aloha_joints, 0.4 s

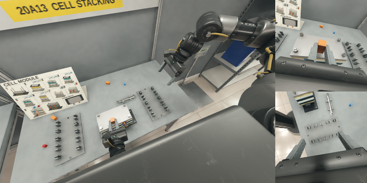R joints 105 65 -101 120 -67 15 57, 461 -325 1170, 7 38 -92, 100 1 7, 100. L joints -17 -2 -70 128 75 -15 -40, 347 33 1049, 94 -2 -35, -3 -100 -1, 21. Torso joints 913. Base. Camera 129 -28 1598, 54 -21 -81, -35 -94 0
[-0.302, -0.043, -1.230, 2.231, 1.312, -0.263, -0.696, 0.19, 1.824, 1.132, -1.767, 2.087, -1.178, 0.264, 0.994, 0.90, 0.913, 0.000, 0.000, 0.000]

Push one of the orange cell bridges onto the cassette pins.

[-0.285, -0.053, -1.217, 2.214, 1.312, -0.285, -0.694, 0.00, 1.812, 1.117, -1.774, 2.044, -1.173, 0.272, 0.966, 0.90, 0.913, -0.062, -0.003, 0.097]
